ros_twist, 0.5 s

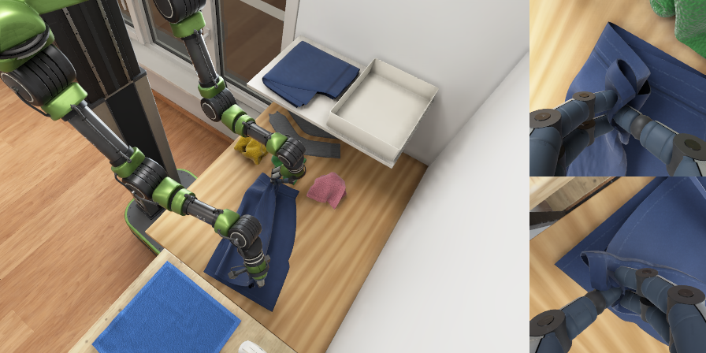R 699 -130 133, 0 0 -100, -93 37 0, 0, tips 0 -5 145, 12 6 147, -12 8 147. L 521 213 109, -40 -14 -91, 74 53 -41, 0, tips 0 5 143, 12 -9 146, -12 -8 147. Base. Camera 868 -368 1241, -30 42 -85, 76 64 5

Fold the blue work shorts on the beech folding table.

right_twist: {linear: {x: 0.000, y: 0.000, z: -0.095}, angular: {x: 0.00, y: 0.00, z: 0.00}}
right_gripper: {position: 0.000}
right_thumb: {thumb_x: 0.000, thumb_y: 0.000, thumb_z: 0.000}
right_index: {index_x: 0.000, index_y: 0.000, index_z: 0.000}
right_middle: {middle_x: 0.000, middle_y: 0.000, middle_z: 0.000}
left_twist: {linear: {x: 0.000, y: 0.000, z: -0.094}, angular: {x: 0.00, y: 0.00, z: 0.00}}
left_gripper: {position: 0.000}
left_thumb: {thumb_x: 0.000, thumb_y: 0.000, thumb_z: 0.000}
left_index: {index_x: 0.000, index_y: 0.000, index_z: 0.000}
left_middle: {middle_x: 0.000, middle_y: 0.000, middle_z: 0.000}
cmd_vel: {linear: {x: 0.000, y: 0.000}, angular: {z: 0.000}}
